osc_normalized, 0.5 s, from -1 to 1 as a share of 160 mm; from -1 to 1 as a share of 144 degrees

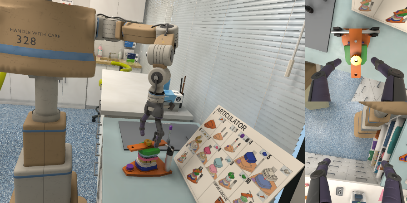R 285 -197 424, 0 0 -100, 0 100 0, 126, tips 0 -74 146, 0 74 147. L 431 385 134, 1 -1 -100, 97 25 1, 76, tips 0 46 146, 0 -46 147. Base. Camera 1106 102 509, -88 36 -30, 33 93 15

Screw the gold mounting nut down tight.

[0.000, 0.000, 0.000, 0.000, 0.000, 0.000, -1.00, 0.000, 0.000, 0.000, 0.000, 0.000, 0.000, 0.000, -0.005, 0.175, -0.001, 0.000, 0.140, 0.34, 0.000, -0.087, -0.006, 0.000, 0.107, -0.002, 0.000, 0.000, 0.000]
